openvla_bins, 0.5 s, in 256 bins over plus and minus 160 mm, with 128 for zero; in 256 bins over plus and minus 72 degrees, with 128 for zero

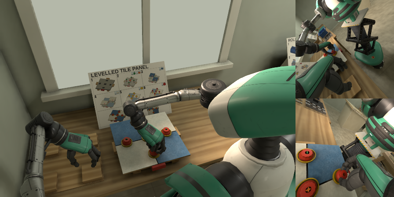R 30 213 895, 0 80 61, 89 27 -36, 22, tips 15 26 124, 24 61 125, 5 65 125, -10 43 56, -22 42 51. L -228 235 758, -1 80 60, -99 8 -11, 42, tips 15 -18 124, 24 -75 126, 6 -75 125, -10 -40 66, -21 -39 60. Base. Camera 798, 0 -80 -60

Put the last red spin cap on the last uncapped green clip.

128 130 127 129 202 183 19 128 131 126 127 126 128 129 126 127 128 128 128 128 128 128 128 128 128 128 128 128 110 128 128 128 128 128 128 128 128 128 128 128 128 128 128 128 128 128 128
